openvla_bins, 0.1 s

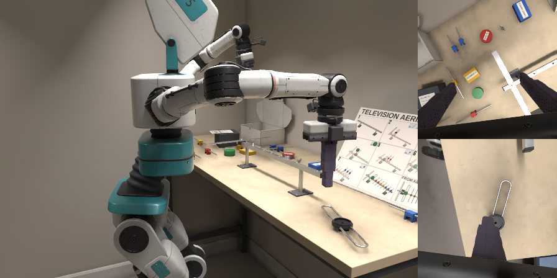R 319 116 1011, 2 98 21, 99 -5 14, 0. L 189 -214 1657, 21 95 24, 6 24 -97, 128. Base. Camera 452, -1 -98 -21

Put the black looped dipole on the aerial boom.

128 129 126 128 129 128 80 128 128 128 128 128 128 255 128 128 128
